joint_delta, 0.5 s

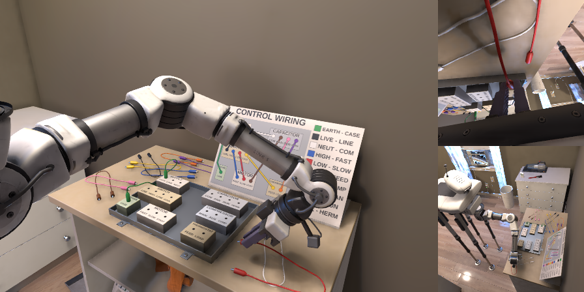R joints -2 100 119 86 -105 -103 -3, 662 -192 69, -16 62 -77, -97 -25 -1, 11. Torso joints 672. Base. Camera 126 -439 560, 78 49 -39, 53 -85 1

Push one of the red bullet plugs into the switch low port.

R303593324650419626298489 B500500500
